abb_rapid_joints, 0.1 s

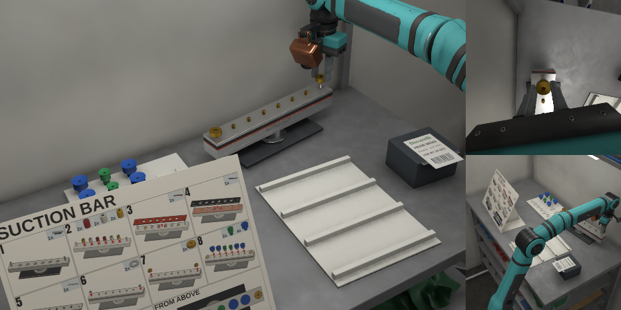R joints 10 21 69 0 89 -111, 860 -139 130, 0 0 -100, -98 -18 0, 27. Base. Camera -31 877 849, 63 -50 -59, -65 -76 -4
MoveAbsJ [9.9,21.3,69.1,0.0,89.4,-110.5], vmax, fine, tool0;
g_MoveTo 27.2;
Set_base [0.0,0.0,0.0];

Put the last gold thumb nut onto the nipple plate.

MoveAbsJ [9.9,21.4,69.3,0.0,89.2,-110.5], vmax, fine, tool0;
g_MoveTo 0.9;
